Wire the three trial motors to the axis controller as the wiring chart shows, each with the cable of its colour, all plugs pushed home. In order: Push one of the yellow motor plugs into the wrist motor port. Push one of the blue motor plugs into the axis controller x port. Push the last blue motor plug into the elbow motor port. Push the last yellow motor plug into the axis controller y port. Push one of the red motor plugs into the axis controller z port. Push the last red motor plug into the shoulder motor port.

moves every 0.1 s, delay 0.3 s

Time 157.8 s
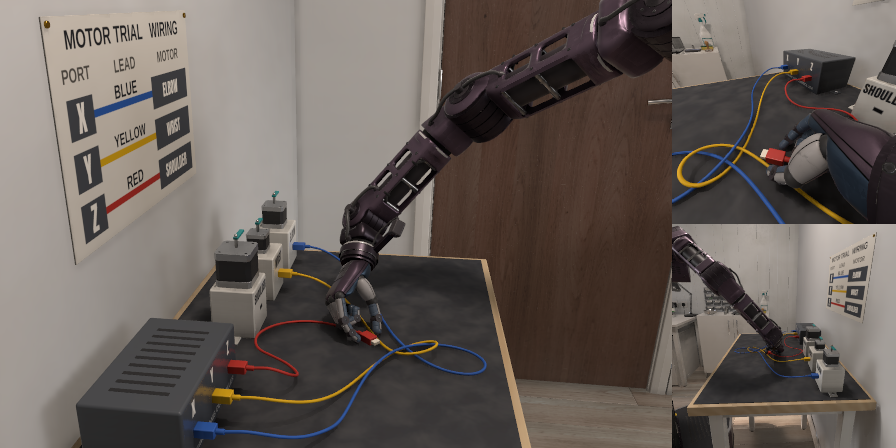C519 R513615465539577449420501440015t513520604i513559605m505536562r491533555l482533550e558534498

hold
Rt499504500i500495500
Rt499504500i500495500
Ri500495500
Rt500504500i501495500
Rt500505500i500499500
Rt500506499i501493498
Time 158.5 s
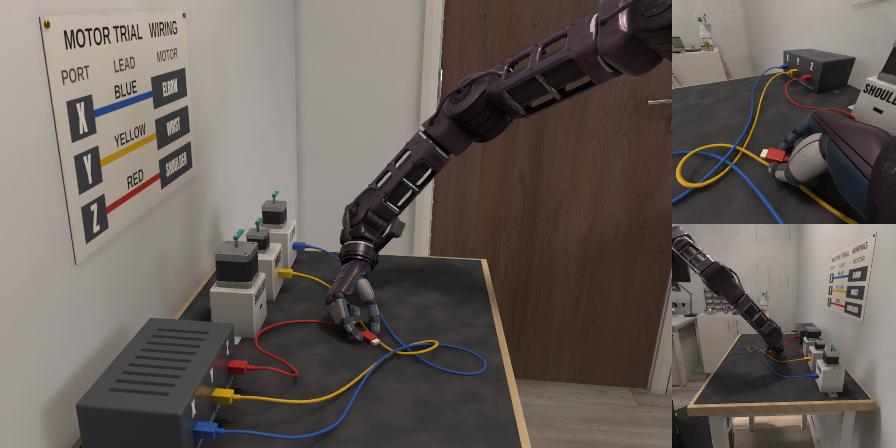C519 R513615465539577449420501440008t513524604i513553605m505536562r491533555l482533550e558534498

Rt501517494i503482493m500500498r500501498l501500498
Rt503526489i505473487m500500497r500500497
Rt503529487i506471485
Rm500500497r500500498l501500498
Rt503528487r500500498
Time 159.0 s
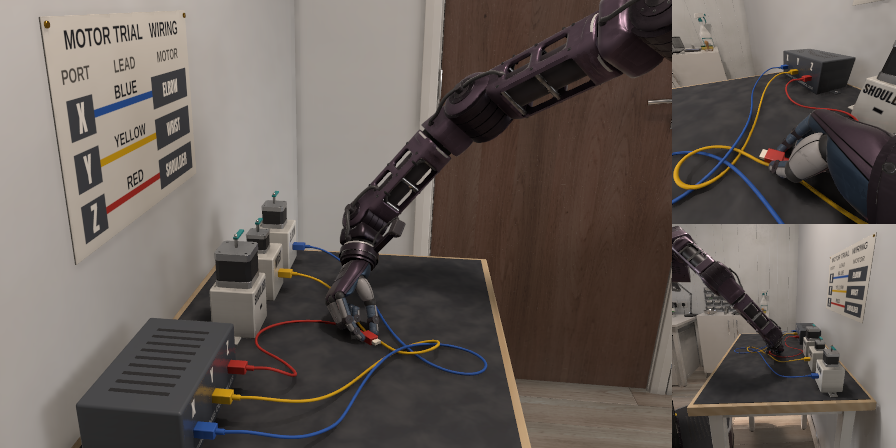C519 R513615465539577449420501440004t513526605i513550606m505536562r491533555l482533550e558534498

Rm500500497r500500498l500500498
Rr500500498l500500498
Rm500500498l501499499
hold
Rr500501499
hold
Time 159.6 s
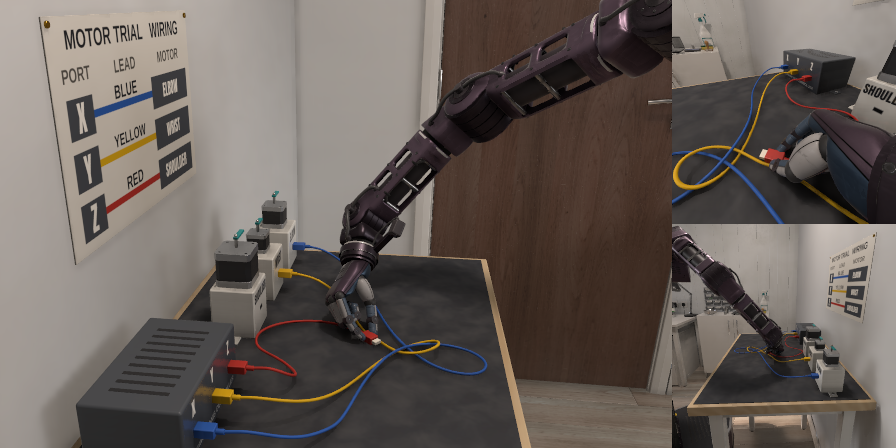C519 R513615465539577449420501440003t513527604i513549605m506536556r492533550l482533545e558534498

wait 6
R500484499500501500500
R500470499500503500500
R499471501500509500500
R499482502499515500500
R497490502499519500500
R496493502500520500500
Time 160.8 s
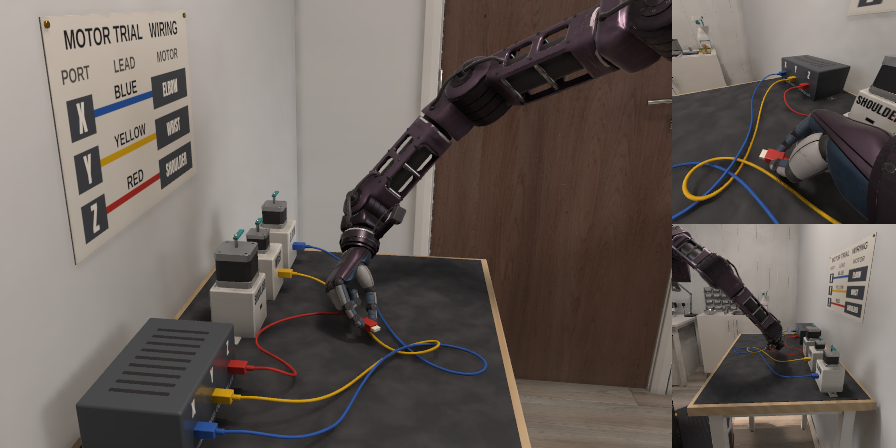C519 R513608465537577448418501443003t513527604i513549605m506536555r492534549l483532545e559528502

R495494501500520500500
R494495501500520500500
R493496502500520501500
R493497502500519501500
R493497502500519500500
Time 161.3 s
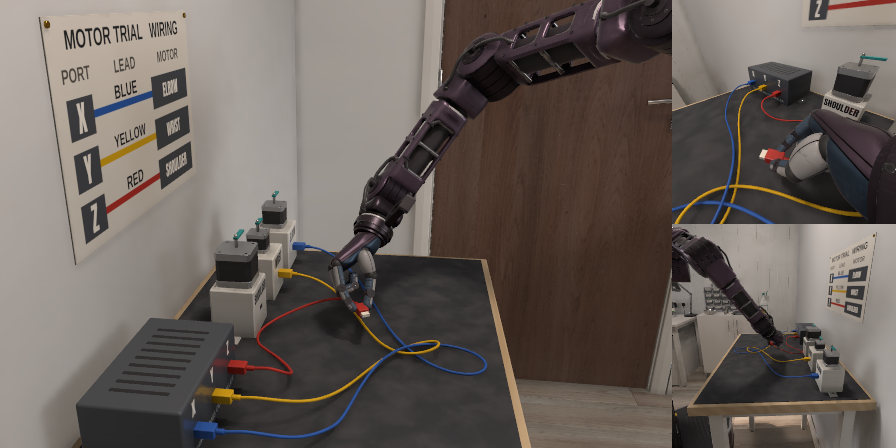C519 R510603466518577438404501474003t513527604i513549605m506536555r492534549l483532545e564520510

R493497500500519500500
R495498499500517500500
R496498500500515500500
R495497502500515501500e548551492
R492496503500517501500e547558480
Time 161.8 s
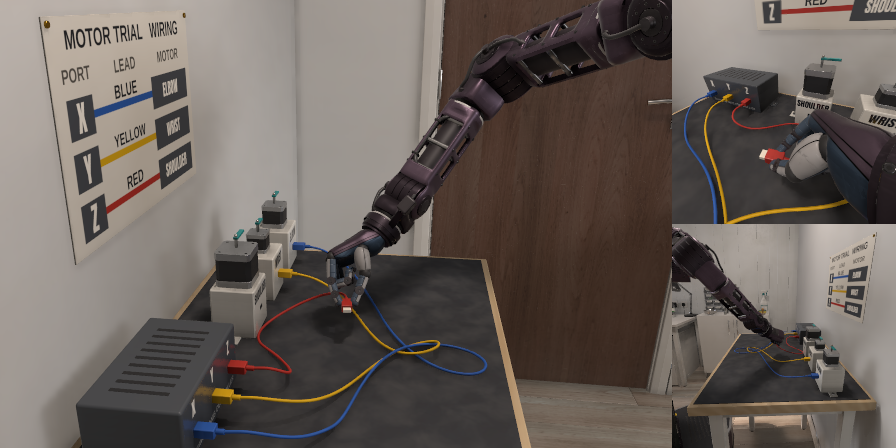C519 R505602466496577436400501507003t513527604i513549605m506536555r492534549l483532545e571521514

R491497504500519501500e539557470
R490497503501520501500e528550464
R490498502501521500500
R490498501500521500500
R490498500500520501500
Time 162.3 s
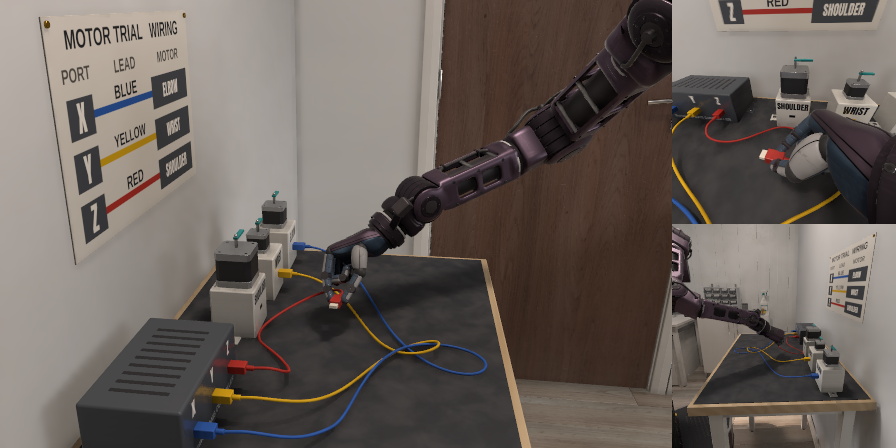C519 R502601468478577440407501536003t513527604i513549605m506536555r492534549l483532545e593546508

R490498499500520501500
R489498499500520501500
R489498499501520501500
R489499499501520501500
R489499499500520500500
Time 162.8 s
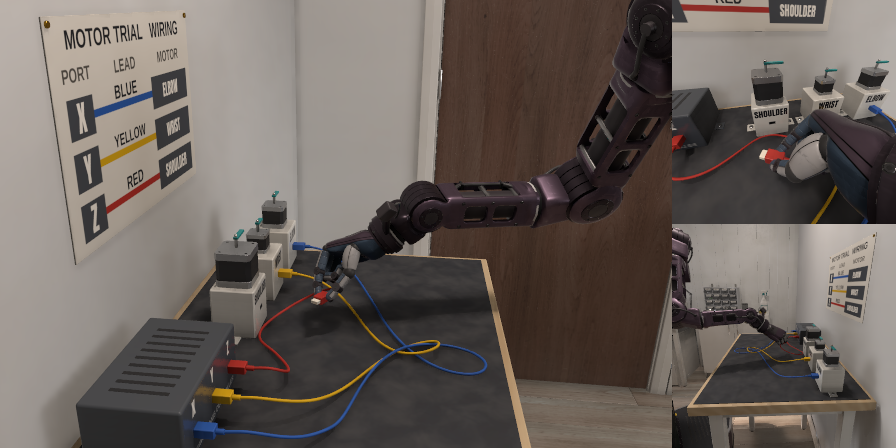C519 R497601470458577451425502567003t513527604i513549605m506536555r492534549l483532545e600564487

R489499499500520500500e486509463
R490499499501520501500e484504474
R490499499501519501500e483501483
R490500499501519500500e481499489
R490500499500520500500e479498492
